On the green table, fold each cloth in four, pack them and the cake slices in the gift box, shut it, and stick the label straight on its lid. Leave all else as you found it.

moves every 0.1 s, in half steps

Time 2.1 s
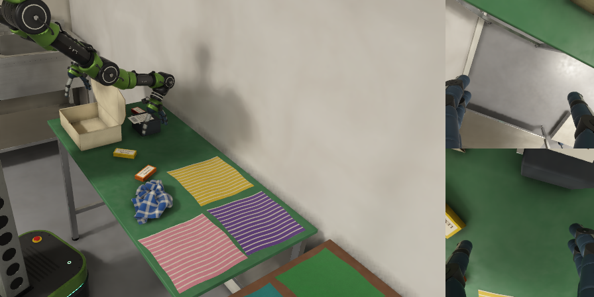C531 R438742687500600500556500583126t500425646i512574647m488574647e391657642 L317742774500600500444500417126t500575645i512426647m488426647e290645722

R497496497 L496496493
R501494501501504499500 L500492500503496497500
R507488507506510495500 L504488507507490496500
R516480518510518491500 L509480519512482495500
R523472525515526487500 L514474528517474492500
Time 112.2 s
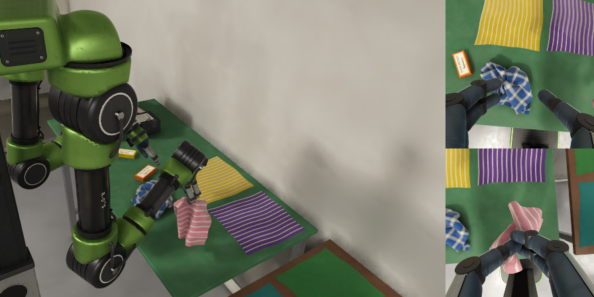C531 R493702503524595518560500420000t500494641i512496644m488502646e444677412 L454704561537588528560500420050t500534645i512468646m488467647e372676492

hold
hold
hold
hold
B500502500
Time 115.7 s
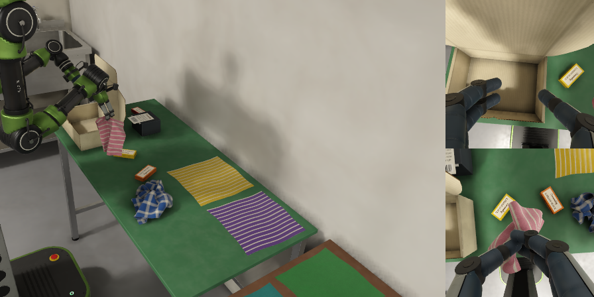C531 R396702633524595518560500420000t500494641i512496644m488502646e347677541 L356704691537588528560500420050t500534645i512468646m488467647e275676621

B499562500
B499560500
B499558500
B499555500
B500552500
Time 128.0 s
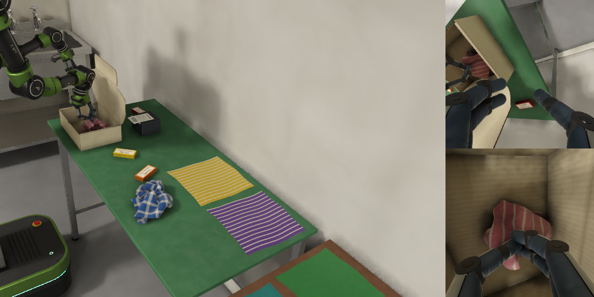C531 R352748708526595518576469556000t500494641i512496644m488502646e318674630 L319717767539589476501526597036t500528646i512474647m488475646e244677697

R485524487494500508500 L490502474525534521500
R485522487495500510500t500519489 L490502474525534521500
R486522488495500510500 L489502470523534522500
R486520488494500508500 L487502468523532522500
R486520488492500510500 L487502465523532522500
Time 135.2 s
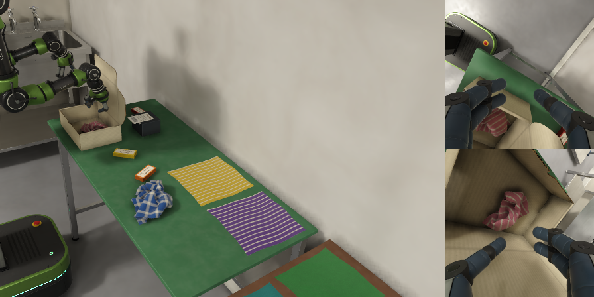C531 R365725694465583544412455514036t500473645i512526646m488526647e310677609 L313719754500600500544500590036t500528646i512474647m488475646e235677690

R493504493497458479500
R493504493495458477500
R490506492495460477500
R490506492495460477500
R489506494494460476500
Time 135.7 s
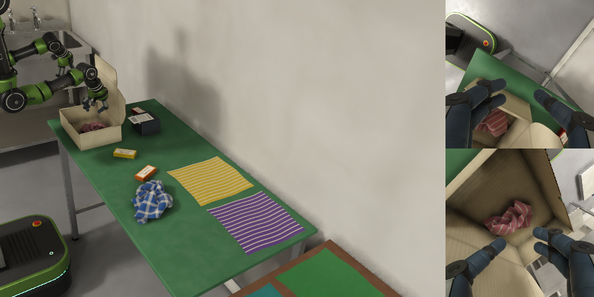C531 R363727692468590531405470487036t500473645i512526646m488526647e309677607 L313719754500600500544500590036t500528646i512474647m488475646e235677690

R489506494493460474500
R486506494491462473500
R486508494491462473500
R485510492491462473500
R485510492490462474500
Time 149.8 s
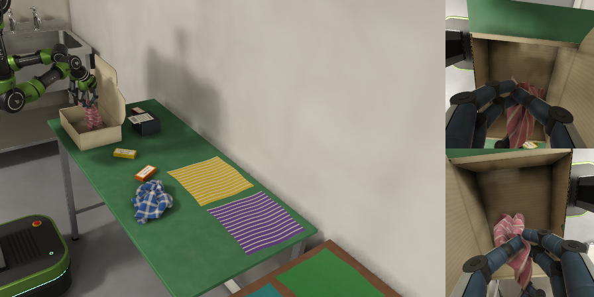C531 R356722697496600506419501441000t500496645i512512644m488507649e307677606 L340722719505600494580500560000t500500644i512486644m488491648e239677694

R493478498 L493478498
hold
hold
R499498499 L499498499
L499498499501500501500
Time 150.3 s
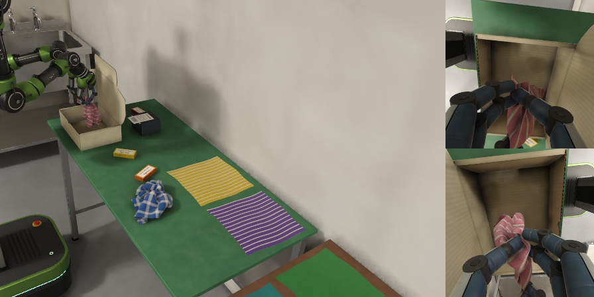C531 R356720697496600506419500441000t500496645i512512644m488507649e307677606 L339720719504600494580500560000t500500644i512486644m488491648e239677694

hold
hold
hold
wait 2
R497488497 L497488497
R496476496 L495476494
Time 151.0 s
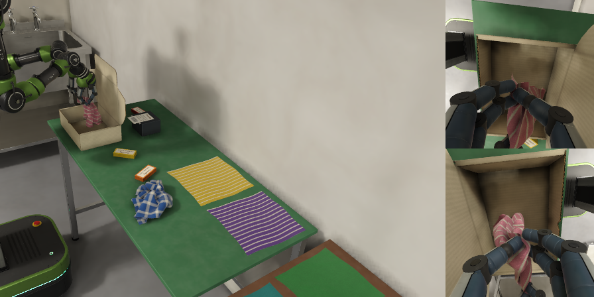C531 R356719697496600506419500441000t500496645i512512644m488507649e307677606 L339719719504600495580500560000t500500644i512486644m488491648e240677694

R493456493 L495456491
R492444491 L493444490
R492434491 L492434488499500499500
R492432491499500501500 L492432488
R493432490 L492432488
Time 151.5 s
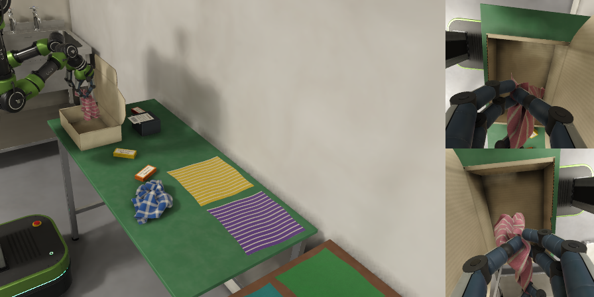C531 R354708695496600506419501441000t500496645i512512644m488507649e308677607 L338708717504600494580500560000t500500644i512486644m488491648e240677694

R493434490499498501500 L492434488
R495442491 L493442490
R493454493 L495454491
R495472494 L496472496
hold
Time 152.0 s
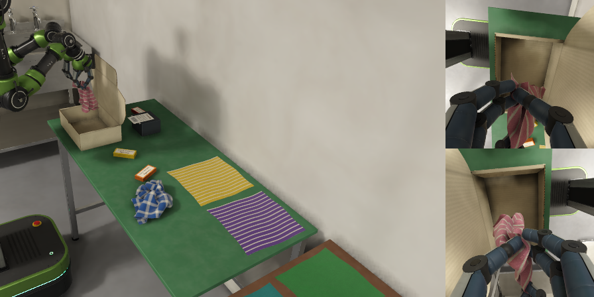C531 R353697694496600505420500440000t500496645i512512644m488507649e309677609 L337697716504600494580500560000t500500644i512486644m488491648e243677695

hold
hold
hold
hold
B500498500
B500493500
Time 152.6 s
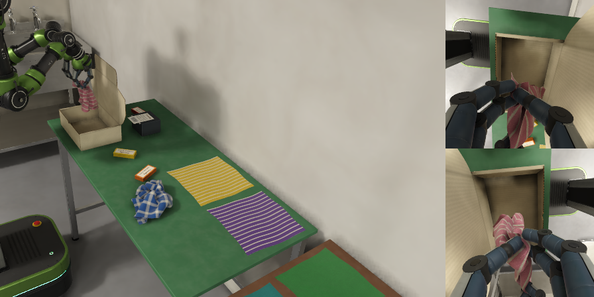C531 R354697694496600505420500440000t500496645i512512644m488507649e309677609 L337697715504600494580500560000t500500644i512486644m488491648e244677694

B500488500
R502498496501500501500 L502498493 B500484500
B500479500
B500474500
B501470500
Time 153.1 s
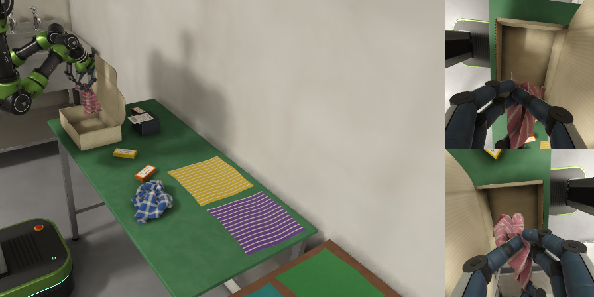C531 R360696685495600505420499440000t500496645i512512644m488507649e315677601 L344697706504600494580500560000t500500644i512486644m488491648e250677687

B501466500
R500500497 B500462500
B500458500
B500455500
B500451500
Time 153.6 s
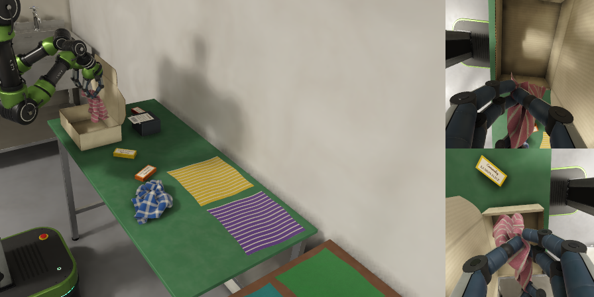C531 R373697667495600505420499440000t500496645i512512644m488507649e328677584 L357697689504600494580500560000t500500644i512486644m488491648e262677670

B500448500
B501444500
B501442500
B501439500
B500437500
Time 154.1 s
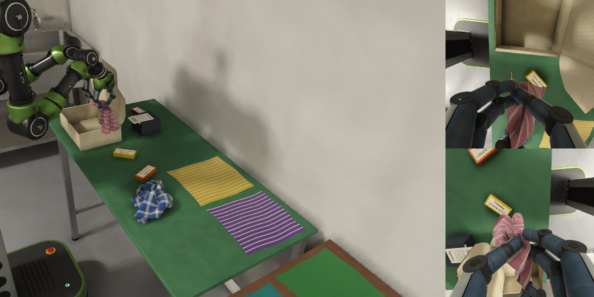C531 R393697642495600505420499440000t500496645i512512644m488507649e346677560 L376697663504600494580500560000t500500644i512486644m488491648e281677645

B500435500
B500433500
B501432500
B501431500
B501430500
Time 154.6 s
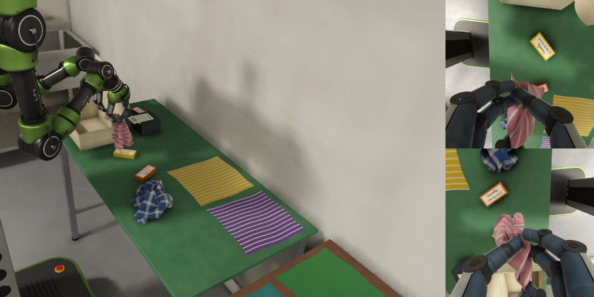C531 R415697612495600505420499440000t500496645i512512644m488507649e368677530 L398697633504600494580500560000t500500644i512486644m488491648e303677616

B500429500
B500429500
B501429500
B501429500
B500430500
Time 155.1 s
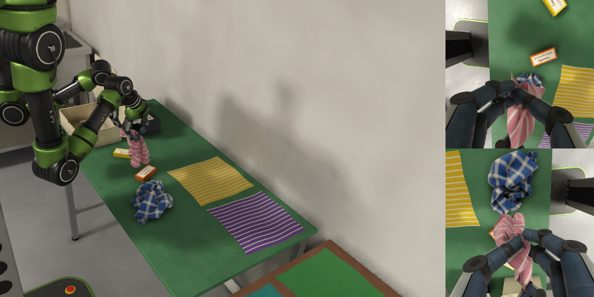C531 R436696584495600505420499440000t500496645i512512644m488507649e391677499 L419696605504600494580500560000t500500644i512486644m488491648e326677585

B500432500
B501433500
B501434500
B501436500
B500439500
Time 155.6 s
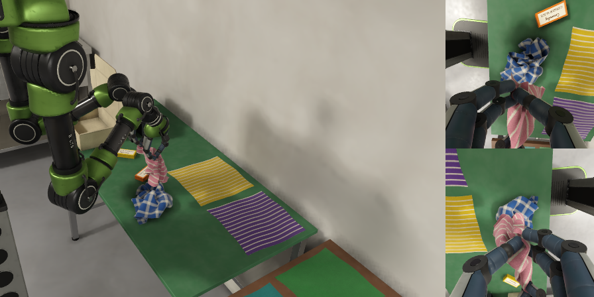C531 R458697554495600505420499440000t500496645i512512644m488507649e413677470 L441697576504600494580500560000t500500644i512486644m488491648e348677555

B500441500
B500443500
B501447500
B501450500
B500453500
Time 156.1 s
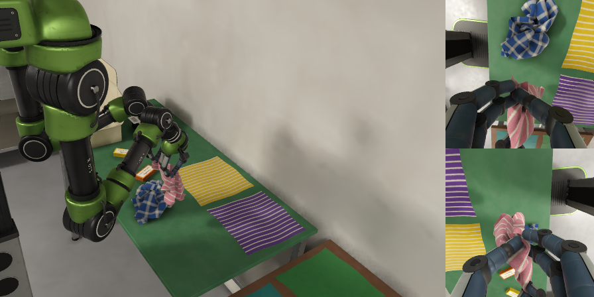C531 R477697528495600505420499440000t500496645i512512644m488507649e431677446 L461697550504600494580500560000t500500644i512486644m488491648e366677531

B500457500
B500461500
B500465500
B500469500
B501474500
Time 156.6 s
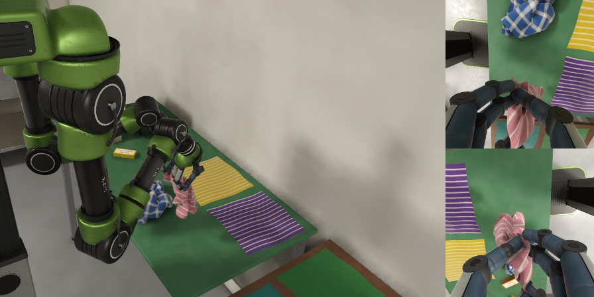C531 R489697512495600505420499440000t500496645i512512644m488507649e443677429 L473696534504600494580500560000t500500644i512486644m488491648e378677514

B501478500
B500482500
B500487500
B500492500
B500496500
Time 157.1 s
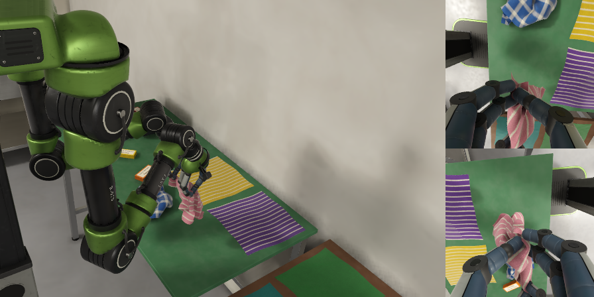C531 R493697506495600505420499440000t500496645i512512644m488507649e449677422 L477697528504600494580500560000t500500644i512486644m488491648e383677508

hold
hold
hold
hold
hold
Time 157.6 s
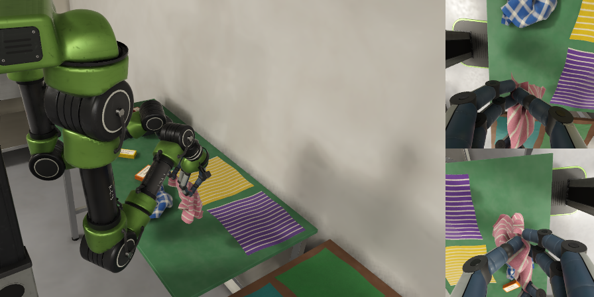C531 R493697507495600505420499440000t500496645i512512644m488507649e449677422 L477697528504600494580500560000t500500644i512486644m488491648e383677507

R497510500 L497510500
R496522504 L494522503
R491540508 L491540508
R490552512 L490552512
R490562512 L488562514
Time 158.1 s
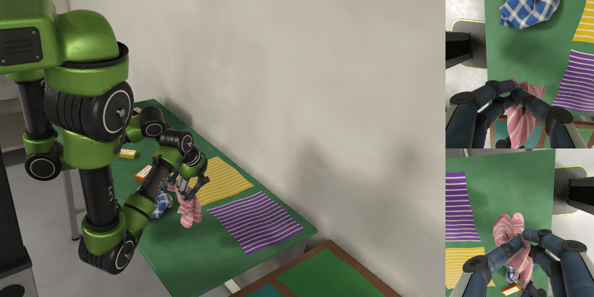C531 R492704508495600505420499440000t500496645i512512644m488507649e448677421 L476703530504600494580500560000t500500644i512486644m488491648e381677507

R491566511 L490564512
R494566508 L492566510
R494566505501500499500 L495566507
R496566504 L497568506
R496568501 L497568503
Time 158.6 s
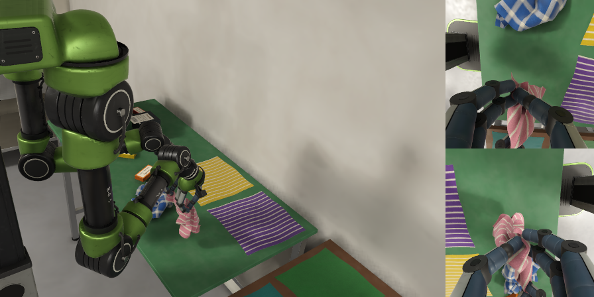C531 R491718510495600505420499440000t500496645i512512644m488507649e447677418 L475718532504600494580500560000t500500644i512486644m488491648e376677506

R499566499501502499500 L500566500
R502566493 L504564496501502499500
R509562483501504499500 L512562486501504499500
R514558474500506500500 L517558477501506499500
R520554466500506500500 L523554468500506500500
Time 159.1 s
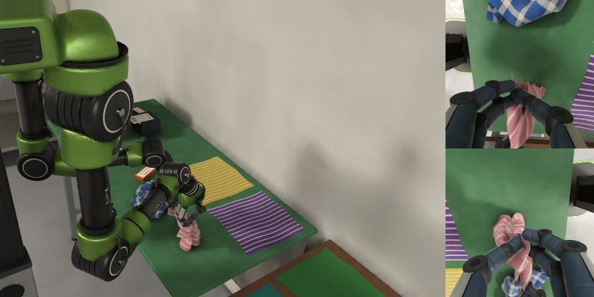C531 R493732508496600505418500442000t500496645i512512644m488507649e446677416 L477732530504600495582500558000t500500644i512486644m488491648e375677506

R522550461500506500500 L527550464500506500500
R525548459501506499500 L529548463500506500500
R523548460501506499500 L530548462
R523548457501506499500 L530548462499506499500
R523546457500506500500 L530546462
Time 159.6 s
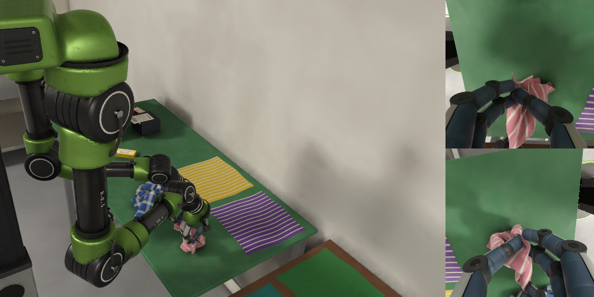C531 R498742499496600506416500446000t500496645i512512644m488507649e443677412 L484742522503600494584500554000t500500644i512486644m488491648e381677507

R526544457500506500500 L530544459500506500500
R527544456500506500500 L530542459501506499500
R526542454500506500500 L532542458501506499500
R526542454500506500500 L532542458499506499500
R527540456500506497500 L532540458499506499500
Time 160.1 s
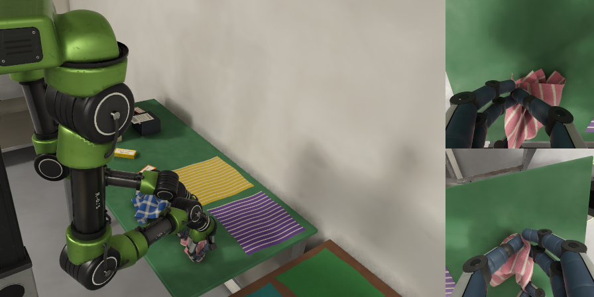C531 R504752490496600506414499449000t500496645i512512644m488507649e441677410 L491752513503600494586500551000t500500644i512486644m488491648e388677507

R527540456500506497500 L532538458500506500500
R524532461 L527532464
R517524468500504500500 L521524473500504500500
R509514481 L512514484
hold
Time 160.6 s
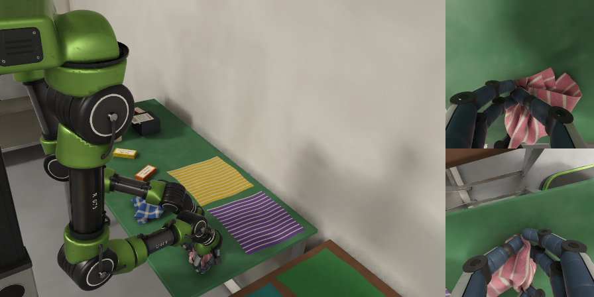C531 R509758483496600506412500452000t500496645i512512644m488507649e440677410 L496758507503600495588500548000t500500644i512486644m488491648e396676506

hold
Li500501500
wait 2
Rt500510494i500501500m500485493 Lt500492495i500501500m500512495
Rt500497498i500506501m500499496 Lt500506499i500496501m500501497
Rt500482501i500512503m500513498 Lt500517501i500490502m500488499
